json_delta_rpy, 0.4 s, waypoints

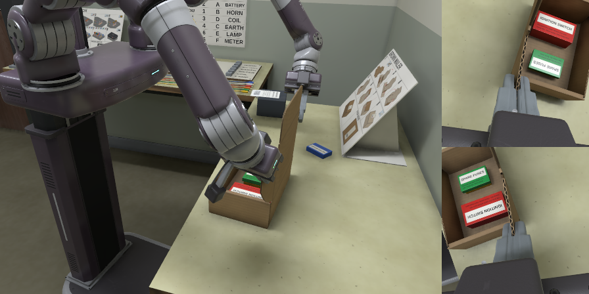R 555 -158 179, 11 66 -75, 98 -18 -1, 2. L 551 153 177, 11 -65 -76, -98 -17 1, 5. Base. Camera 697 -700 549, -35 80 -49, 91 41 1

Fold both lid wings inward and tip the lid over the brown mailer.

{"right": {"position": {"x": -27.2, "y": 13.9, "z": -1.5}, "rotation": {"roll": -0.2, "pitch": -0.9, "yaw": -31.0}, "grip": 0.00}, "left": {"position": {"x": -26.1, "y": -17.2, "z": 0.6}, "rotation": {"roll": -1.1, "pitch": -1.0, "yaw": 30.7}, "grip": 0.00}, "base": {"forward": -0.3, "left": -0.4, "turn_left": 0.0}}
